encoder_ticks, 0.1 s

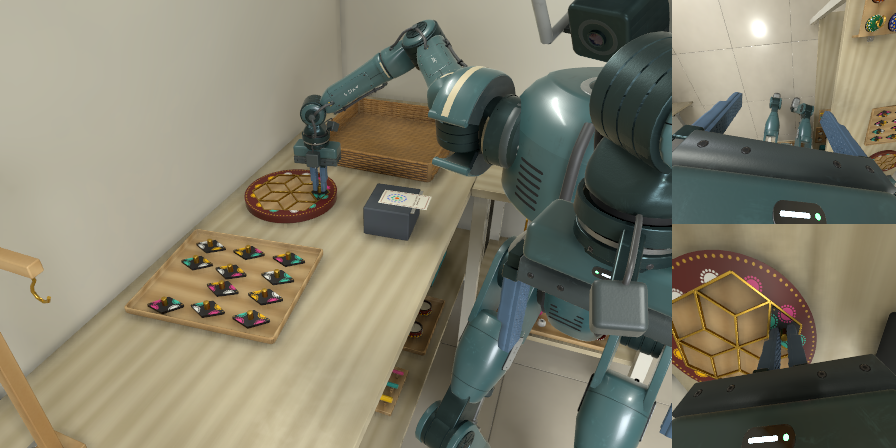R joints 78 138 -114 89 -79 58 -80, -30 -671 40, -1 0 -100, -45 89 0, 11. L joints 137 18 -124 62 -45 98 -145, 516 152 426, 0 0 -100, 0 -100 0, 110. Torso joints 350. Base. Camera 832 207 749, -60 -57 -56, -67 74 -4
2931,3613,747,3061,1145,2709,1136,11,3601,2249,641,2756,1539,3168,393,110,350,0,0,2048

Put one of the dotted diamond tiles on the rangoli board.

2936,3614,745,3056,1151,2710,1129,24,3601,2249,641,2755,1539,3168,393,110,350,0,0,2048
